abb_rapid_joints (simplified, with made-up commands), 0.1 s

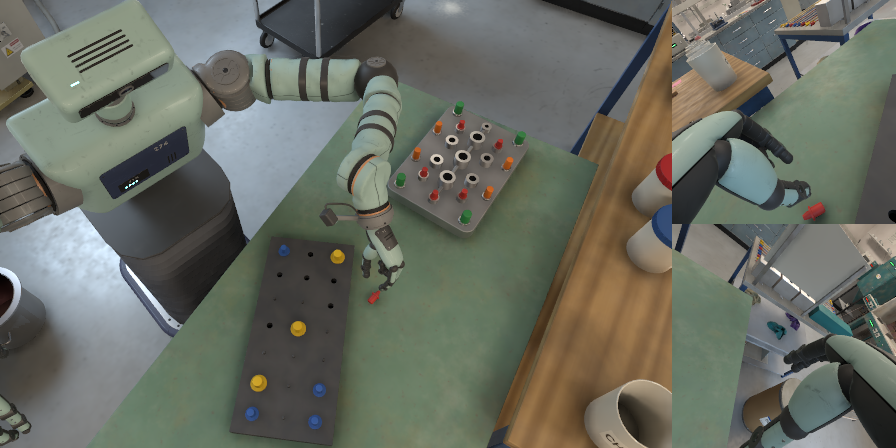R joints 155 95 -93 103 -123 116 -169, 508 -324 334, 0 0 -100, 98 -21 0, 81, tips 13 -10 103, 18 89 104, 3 90 105. L joints 93 70 -55 104 94 -82 94, 638 170 117, 2 -31 -95, -99 -10 1, 13, tips 13 -21 105, 13 -57 106, 5 -36 63. Torso joints 102. Base. Camera 845 -125 908, -37 35 -86, 68 74 1
T_ROB_R: MoveAbsJ [155.4,94.9,-93.3,103.4,-123.0,116.4,-169.0], v10, fine, tool0;
T_ROB_R: g_MoveTo 80.6;
T_ROB_R: Set_thumb [12.7,-10.3,103.3];
T_ROB_R: Set_index [17.8,89.0,104.3];
T_ROB_R: Set_middle [3.4,89.6,105.3];
T_ROB_L: MoveAbsJ [92.9,70.3,-54.8,104.1,93.7,-82.1,93.9], v10, fine, tool0;
T_ROB_L: g_MoveTo 13.2;
T_ROB_L: Set_thumb [12.8,-21.0,105.0];
T_ROB_L: Set_index [13.0,-57.4,105.9];
T_ROB_L: Set_middle [5.5,-36.3,62.7];
Set_torso [101.8];
Set_base [0.0,0.0,0.0];

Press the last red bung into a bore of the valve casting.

T_ROB_R: Set_thumb [12.6,-10.3,103.3];
T_ROB_L: MoveAbsJ [98.2,65.8,-59.5,102.9,93.8,-91.9,97.7], v300, fine, tool0;
T_ROB_L: g_MoveTo 12.9;
T_ROB_L: Set_thumb [12.9,-21.1,105.0];
T_ROB_L: Set_index [13.0,-57.4,104.9];
T_ROB_L: Set_middle [4.6,-36.4,62.3];
Set_base [0.1,0.1,0.0];
